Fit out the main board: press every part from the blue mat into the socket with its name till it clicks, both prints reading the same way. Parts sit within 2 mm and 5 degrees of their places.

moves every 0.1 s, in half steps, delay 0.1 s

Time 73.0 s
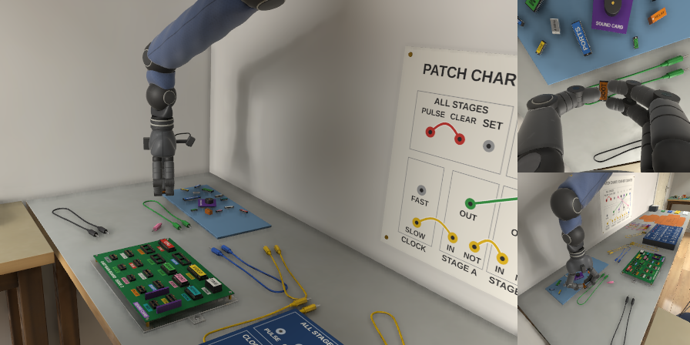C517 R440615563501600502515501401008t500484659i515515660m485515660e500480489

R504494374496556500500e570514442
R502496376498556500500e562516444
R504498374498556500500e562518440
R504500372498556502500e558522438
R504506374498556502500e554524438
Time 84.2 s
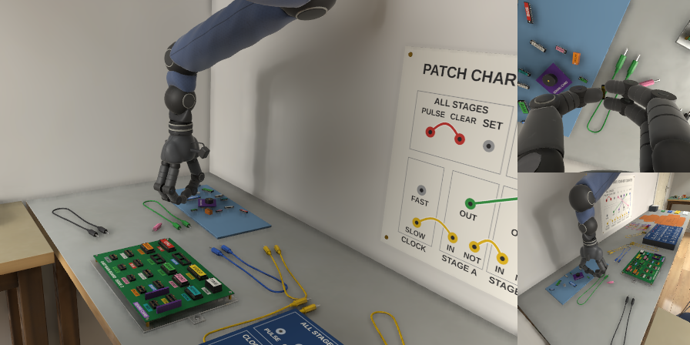C517 R454614547501600501442501419001t500487659i515511660m485511660e519484474

R510494376498510502500e562502430
R510496374496510500500
R510496376496512500500
R510498378498512500500
R510498376498512500500e551502426
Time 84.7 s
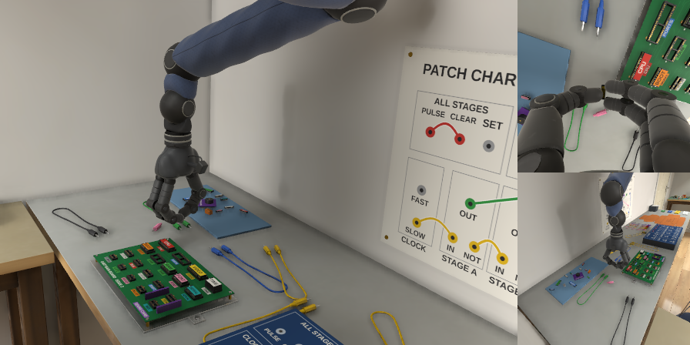C517 R458613514501600501434501425001t500487659i515511660m485511660e535484455

R510500374498512502500e545502425
R510502376498510502500e543502423
R510504378498510500500
R510504378498512500500
R510504378498512500500
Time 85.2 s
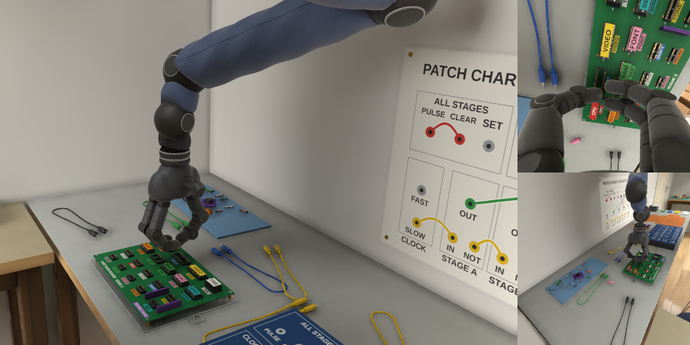C517 R462614480500600501426501433001t500487659i515511660m485511660e548485435

R510504378498510500500e537504411
R510504382498510500500e533500413
R510506388498510500500e529502413
R505506416500508500500e520504429
R502508446500506500500e516500451
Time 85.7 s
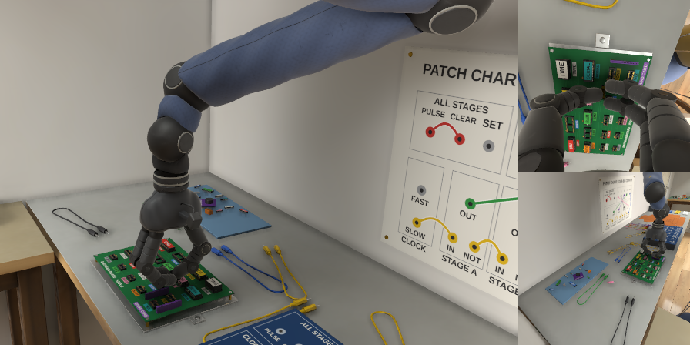C517 R465616450500600501420501440001t500487659i515511660m485511660e556487413

R501510472e505502474
R500510492e503506484
R498504500
hold
hold
